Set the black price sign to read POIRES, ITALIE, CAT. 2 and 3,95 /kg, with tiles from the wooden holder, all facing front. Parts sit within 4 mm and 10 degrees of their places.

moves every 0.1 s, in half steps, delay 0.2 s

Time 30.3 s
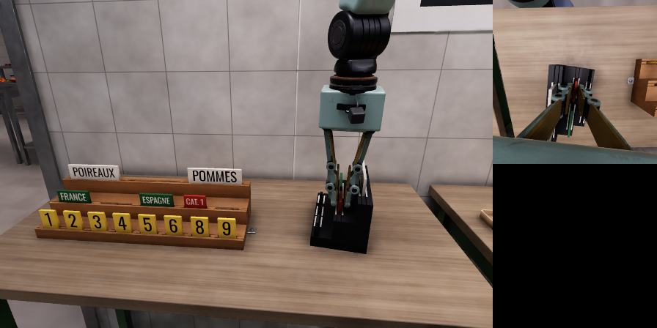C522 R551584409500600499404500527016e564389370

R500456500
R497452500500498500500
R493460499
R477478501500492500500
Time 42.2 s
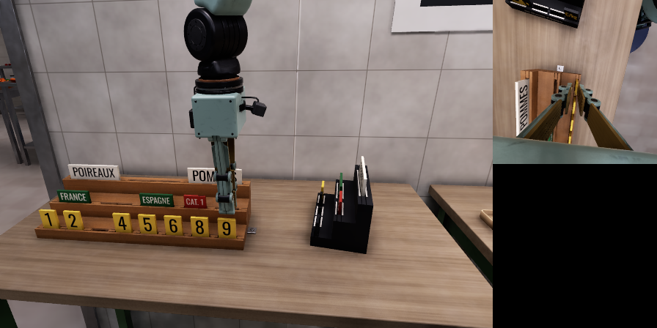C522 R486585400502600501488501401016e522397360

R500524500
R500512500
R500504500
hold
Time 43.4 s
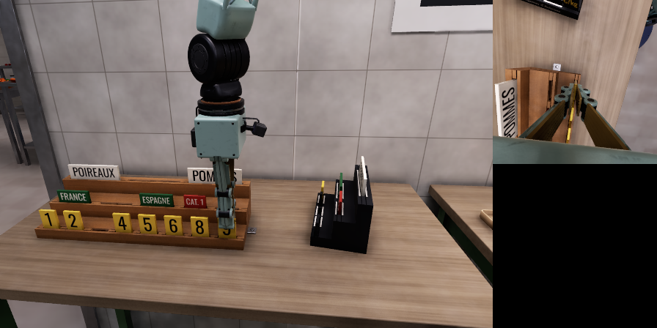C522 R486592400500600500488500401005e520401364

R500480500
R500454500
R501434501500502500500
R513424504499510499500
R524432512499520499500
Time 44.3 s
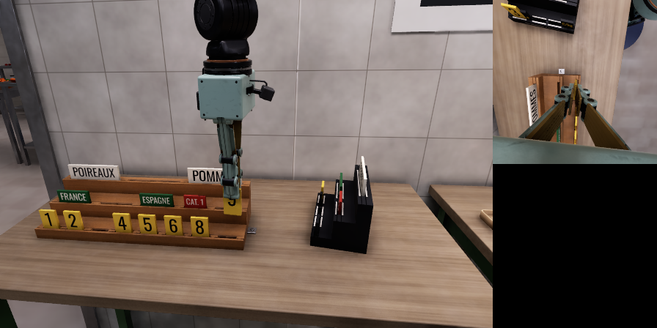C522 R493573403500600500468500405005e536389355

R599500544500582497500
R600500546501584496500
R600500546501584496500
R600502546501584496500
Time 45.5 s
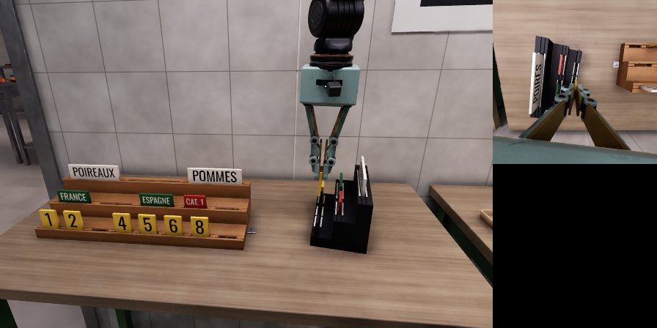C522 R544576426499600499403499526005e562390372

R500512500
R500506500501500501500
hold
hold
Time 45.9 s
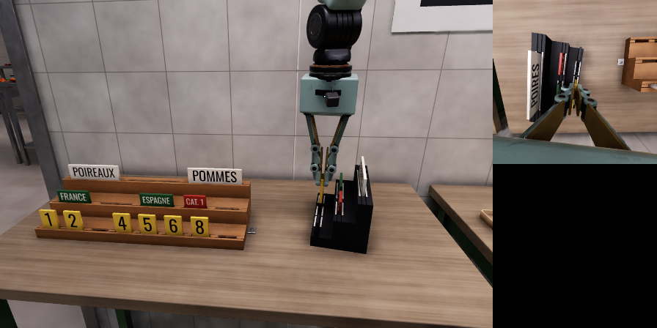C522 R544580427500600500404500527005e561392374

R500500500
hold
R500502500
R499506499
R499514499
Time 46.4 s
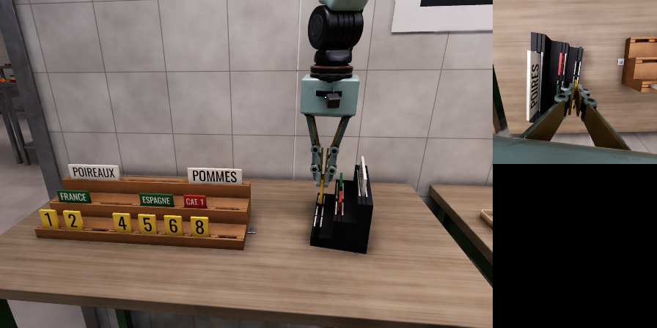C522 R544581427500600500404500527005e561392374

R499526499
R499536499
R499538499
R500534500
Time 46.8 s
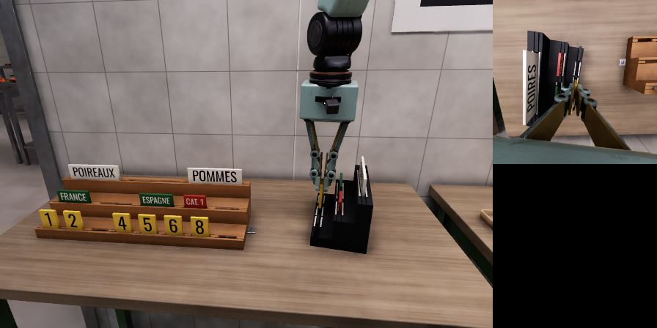C522 R544586426500600500404500527005e560395378

R501526499
R501520499
R501512499
R500508500
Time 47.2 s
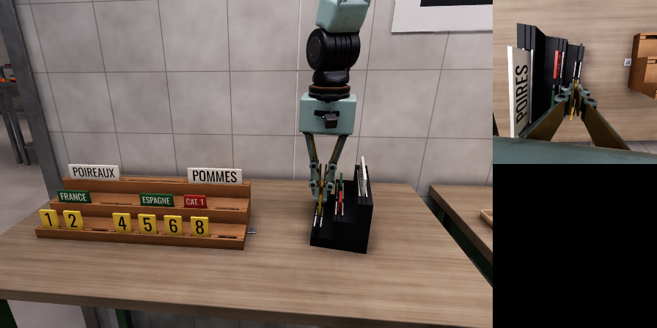C522 R544592426500600500404500527005e558398383

hold
hold
hold
hold
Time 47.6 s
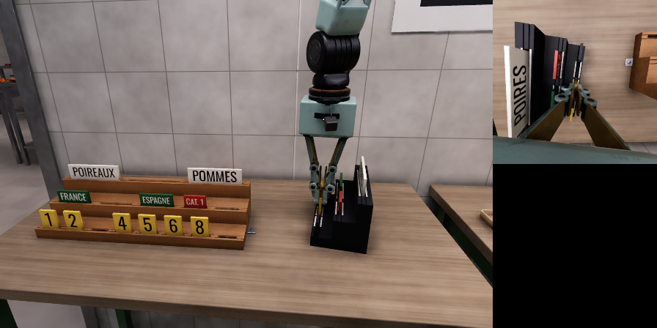C522 R544592426500600500404500527005e558399383

hold
R500504500500500500510
hold
hold
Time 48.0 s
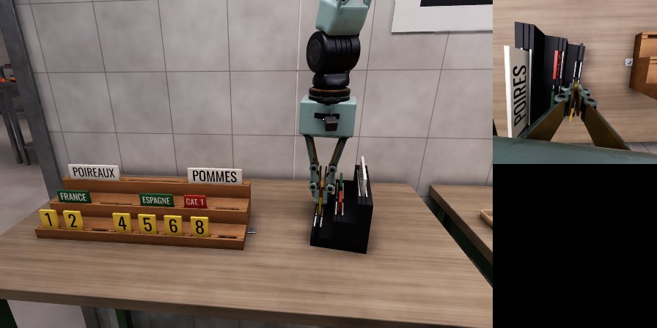C522 R544592426500600500404500527005e558399384

hold
hold
R500494500
R500486500
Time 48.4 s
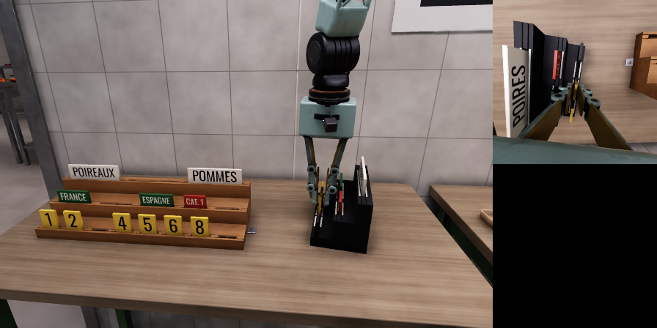C522 R544593426500600500404500527016e558399384

R499464499
R499436499
R491416497500496500500
R477412495500488500500
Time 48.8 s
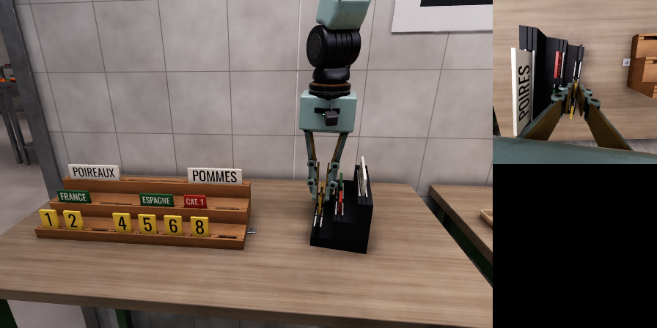C522 R543585426500600500404500527016e560394377

R450432491499476499500
R423458485499464499500
R398482483497452500500
R379494479497444500500
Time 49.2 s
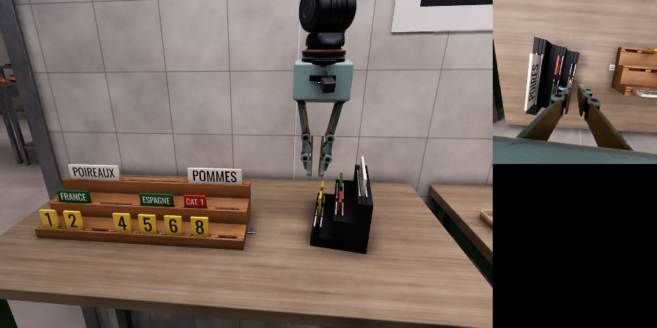C522 R534571424500600501401500511016e558387364

R369500475499438501500
R365504474499438501500
R368502473499438504500
R368502473499436504500
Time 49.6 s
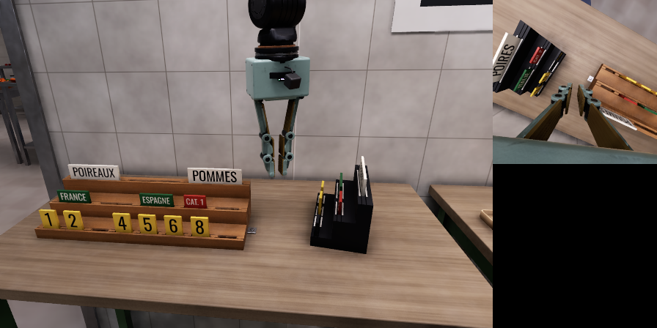C522 R508570419502600501405502469016e543389361

R368502473497436506500
R365502474497438506500
R366502475499438504500
R366504472499436504500
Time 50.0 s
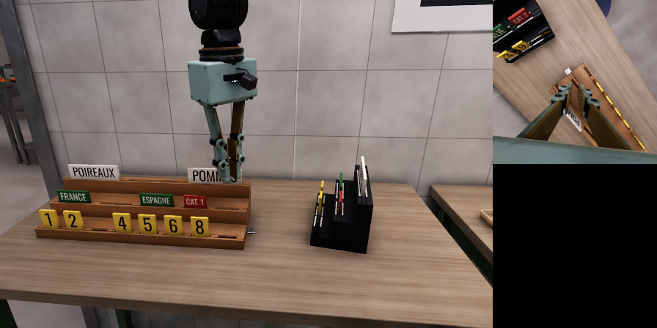C522 R480570414502600501429502430016e528393358

R369512475499438504500
R375526475497442506500
R391544479497450506500
R413562484499460504500
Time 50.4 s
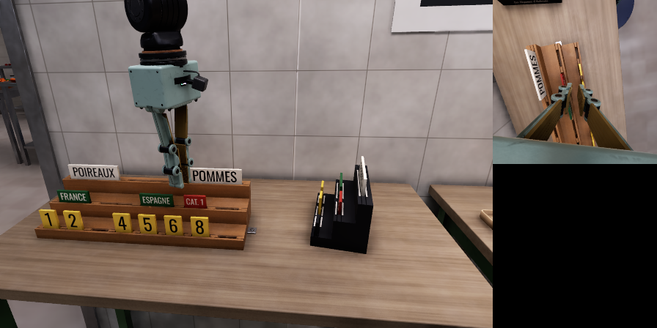C522 R453572408502600500466501406016e512401356

R442570489500472506500
R467572494500484506500
R489560497500494506500
R497546500
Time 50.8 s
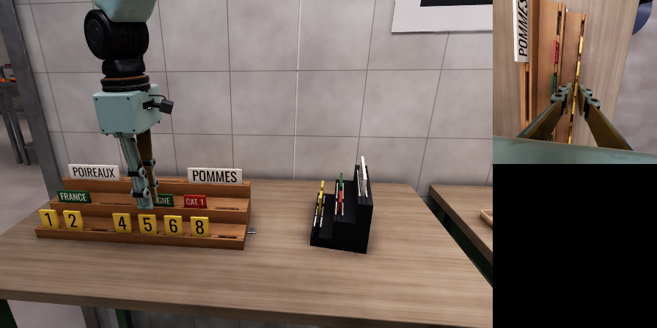C522 R440585406502600500488500401016e499411359

R500528500
R500514500
R500506500
hold
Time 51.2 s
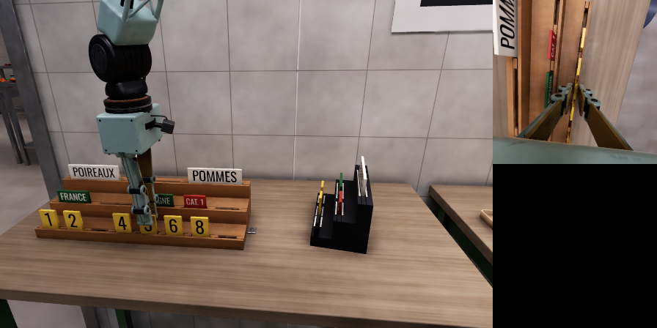C522 R440592406501600500488500401016e497415361

hold
hold
R500500500500500500484
hold
R499500499
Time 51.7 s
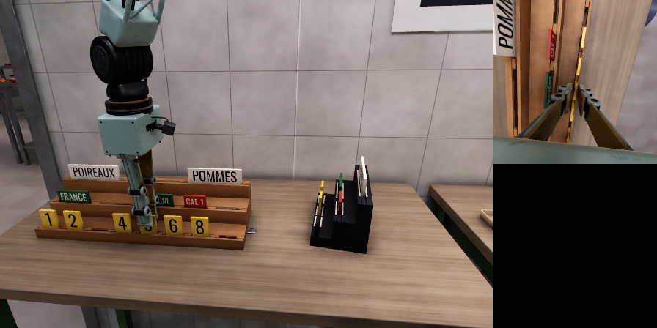C522 R440593406500600500488500401016e497415361

hold
hold
hold
hold
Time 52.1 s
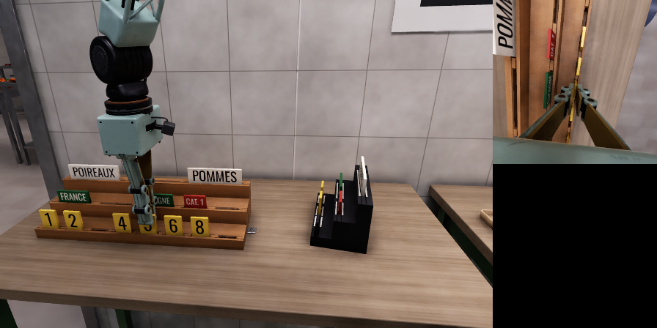C522 R439593405500600500488500401005e497415361

hold
R500498500
R500492500
R500478500
R500450500
R501424499
R506410500499502499500
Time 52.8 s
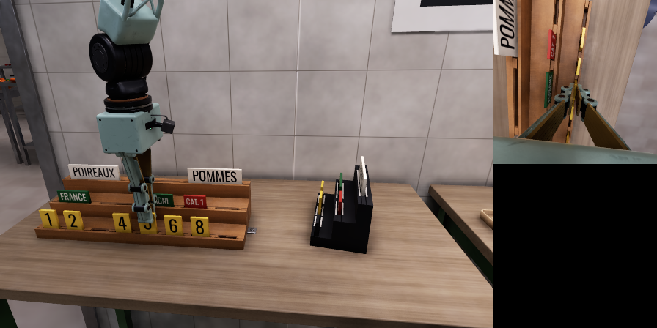C522 R439589405500600500488500401005e499412359

R514416502499508499500
R537442505499518499500
R564470506499530499500
R592490508499544499500
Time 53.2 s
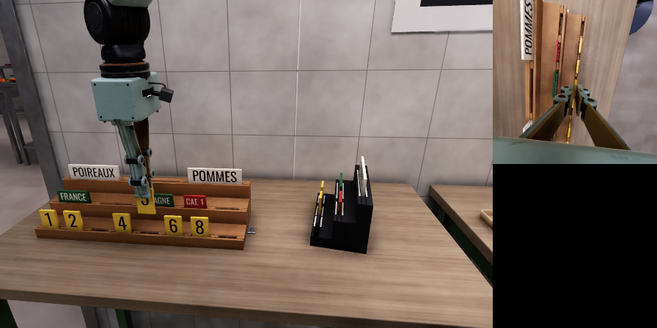C522 R442572406500600500484500401005e508402354

R616498509499556499500
R630500508499564499500
R633500511500566497500
R635500509500566494500
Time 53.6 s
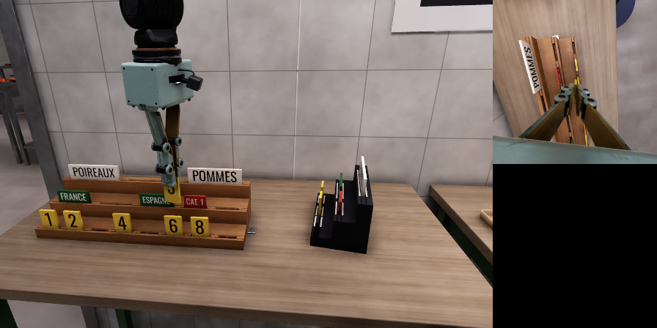C522 R462569407498600500451499413005e523394355

R635500512498566493500
R635500512498566496500
R636500511498566496500
R636500511500566494500
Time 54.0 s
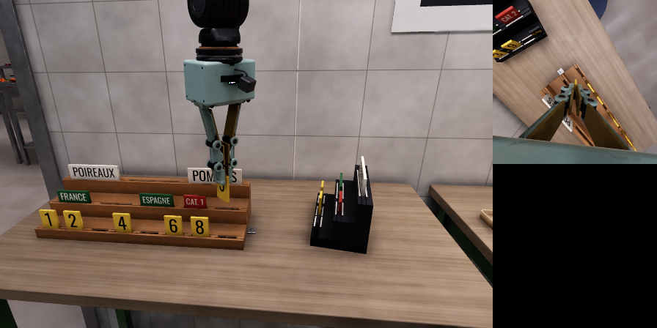C522 R491569410498600500415498447005e538388356

R635500509498564493500
R629502510498562493500
R620506510498560493500
R598518508500548494500
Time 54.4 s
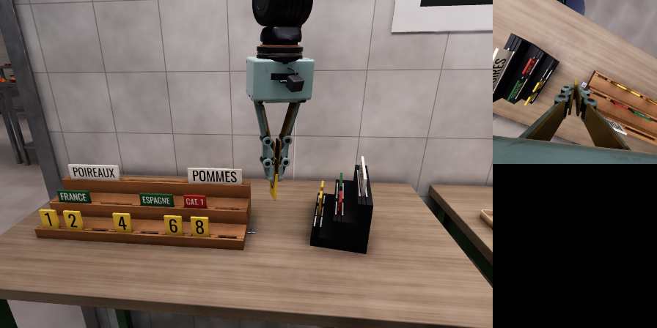C522 R520569412497600500400497492005e554384357

R574528507500536494500
R543536505501522493500
R518540504500510494500
R504536501
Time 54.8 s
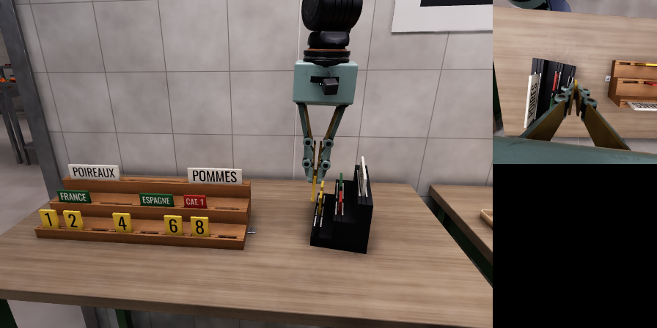C522 R539573414498600500403498525005e561385363

R500526500
R499514499
R500508500
hold
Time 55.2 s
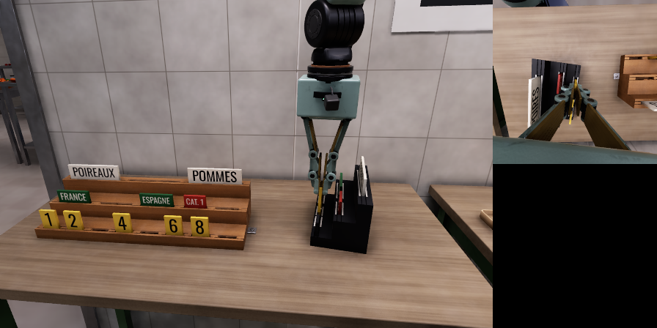C522 R540580414500600499404500527005e558389368

hold
hold
R500506500
R500516500
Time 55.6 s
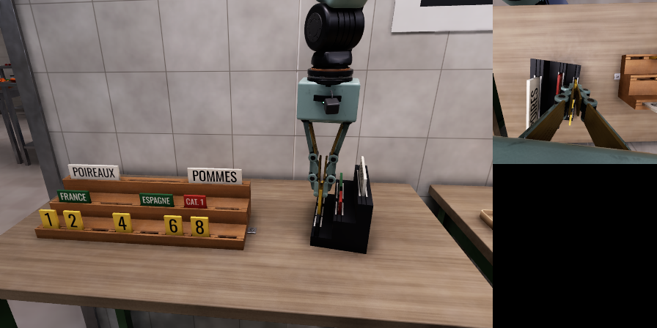C522 R540581414500600500404500527005e558389368

R500528500
R500534500
R500536500
R500534500
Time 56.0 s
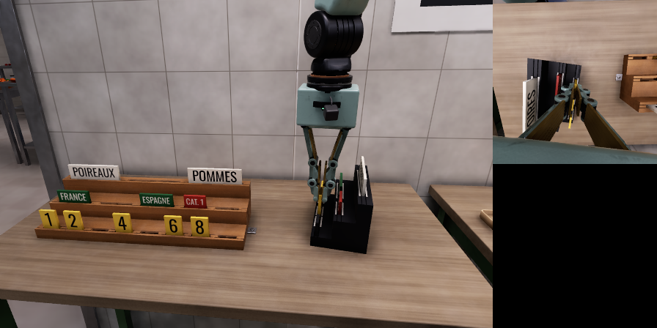C522 R540586414500600499404500527005e556392373

R500528500
R500520500
R500512500
R500508500
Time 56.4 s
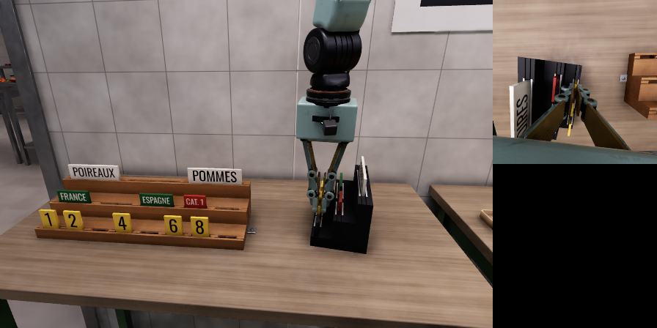C522 R540592414500600500404500527005e554396378

hold
hold
hold
R500502500501500499510
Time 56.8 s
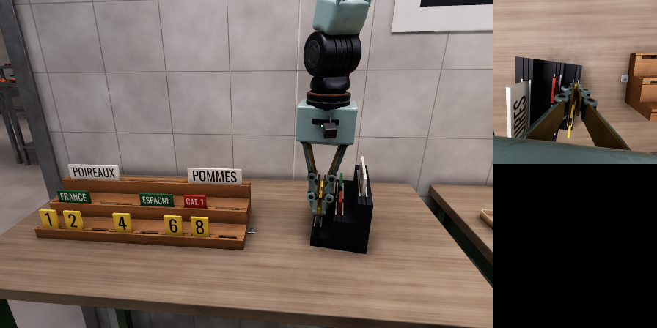C522 R540593414500600500404500527005e554396379

hold
hold
hold
hold
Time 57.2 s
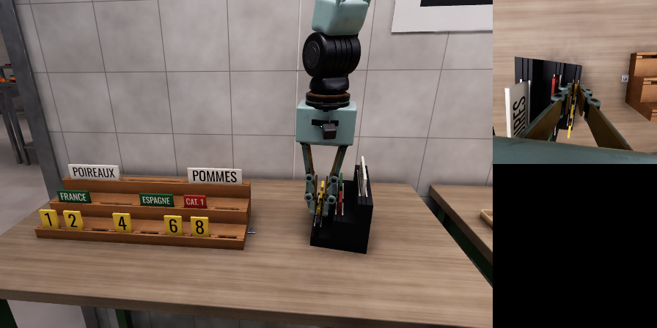C522 R540593414500600500404500528016e554396379

R500494500
R500482500
R500452500
R500420500
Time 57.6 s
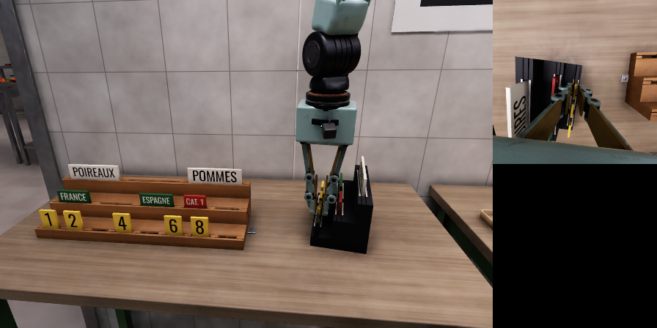C522 R540591414500600500404500527016e554395377

R500394500
R500382500
R500396500
R501422499
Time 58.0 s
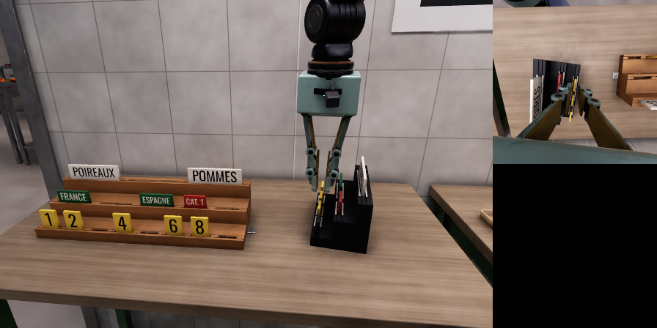C522 R540571414500600501404500527016e562383359

R499460501
R500486500
hold
hold
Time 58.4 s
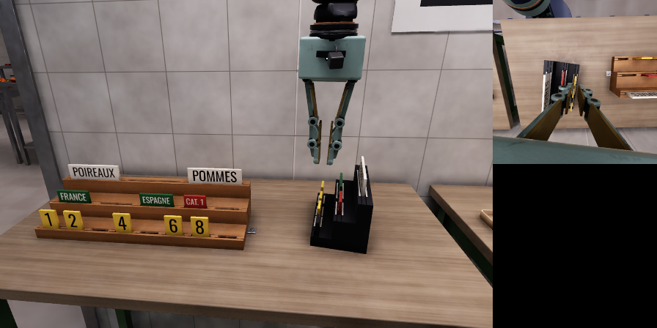C522 R540560413500600501404500527016e565379350

hold
hold
R500482500500500500540
R500462500500500500540
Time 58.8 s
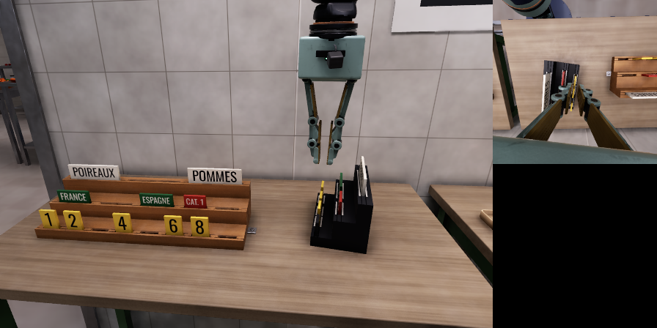C522 R540560414500600500404500527016e565379350

R500442500500500500540
R499434501499500501540
R500436500499500501540
R500448500500500500540
